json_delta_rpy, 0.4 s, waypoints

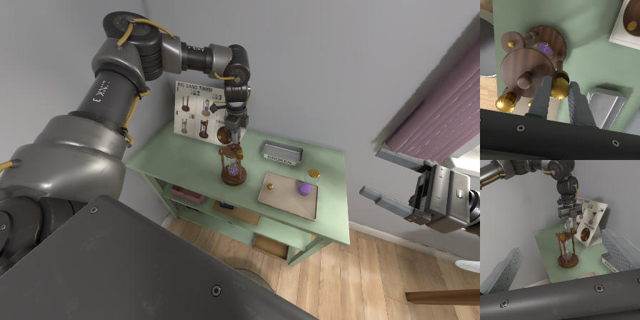R 427 -134 1184, 25 97 -7, 97 -24 8, 110. L 574 271 1006, 0 0 -100, 100 6 0, 24. Camera 121 34 1452, 59 29 -75, 44 -90 0

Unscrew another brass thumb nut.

{"right": {"position": {"x": -0.2, "y": -0.1, "z": 0.0}}, "left": {"position": {"x": 0.6, "y": -0.9, "z": -0.2}, "rotation": {"roll": 0.0, "pitch": 0.0, "yaw": 53.3}, "grip": 0.00}}
